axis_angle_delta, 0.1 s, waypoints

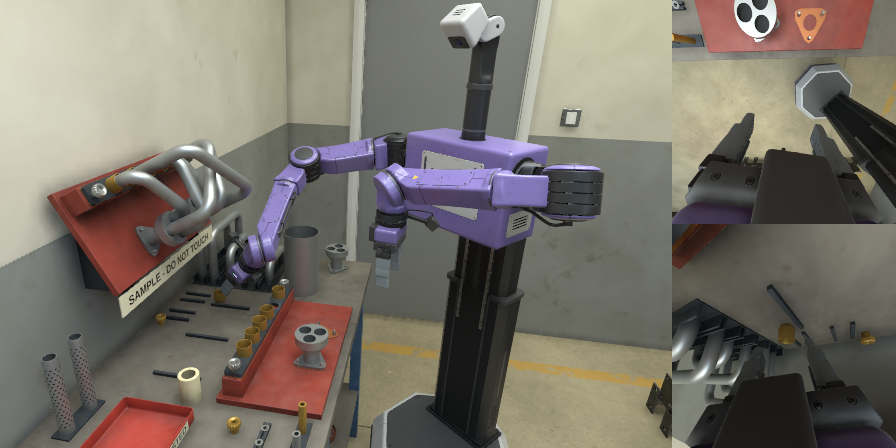R 586 -373 881, 13 -64 -76, 92 36 -15, 58. L 404 71 1051, 0 0 -100, -87 -50 0, 81. Base. Camera 1061 717 1523, -57 -74 -36, -79 61 2

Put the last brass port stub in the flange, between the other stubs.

right position: 0.9 -3.0 -2.2; rotation: -0.43 -0.70 -0.57 14.1
left rotation: 0.88 0.21 0.43 0.2
base: 0.0 0.0 0.0
